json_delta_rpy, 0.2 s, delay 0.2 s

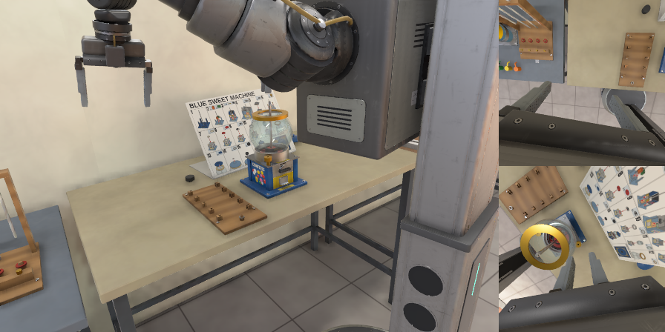R 525 -144 312, 3 5 -100, 90 -43 1, 27. L 425 401 381, 19 8 -98, -34 -93 -14, 110. Base. Camera -277 669 497, 69 -62 -37, -68 -73 -7

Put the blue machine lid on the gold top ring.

{"right": {"position": {"x": 13.2, "y": -43.3, "z": -13.2}, "rotation": {"roll": 1.6, "pitch": -0.7, "yaw": -6.4}}}
